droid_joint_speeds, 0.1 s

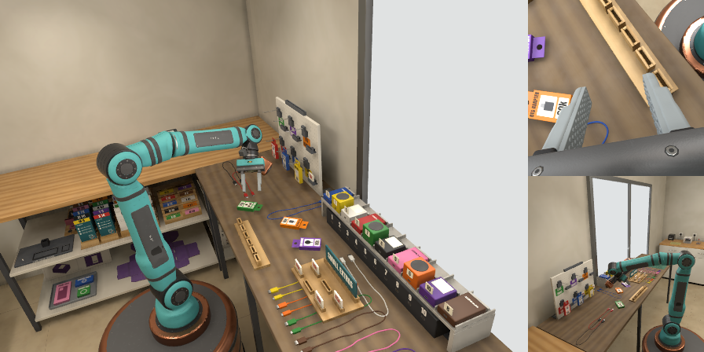R joints -19 -9 114 -29 104 -46, 469 31 968, -27 -59 -76, -91 42 0, 51. Camera 97 -1264 1759, 28 83 -48, 92 -37 -11

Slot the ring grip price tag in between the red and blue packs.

[0.47, -0.01, 0.08, 0.46, 0.19, 0.79, 0.53]
